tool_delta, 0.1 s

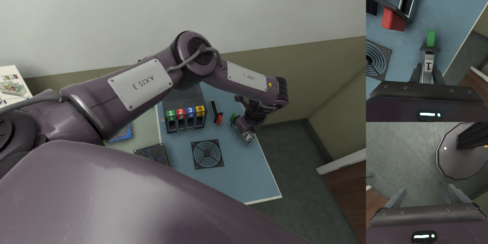R 328 732 -232, 0 100 0, -88 0 48, 110. L 253 667 335, -1 100 0, 89 1 46, 28. Base. Head 29 60. Camera 1500, 0 87 50, 100 0 0

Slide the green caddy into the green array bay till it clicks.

R500500499 L500501497499500500500 B500500500
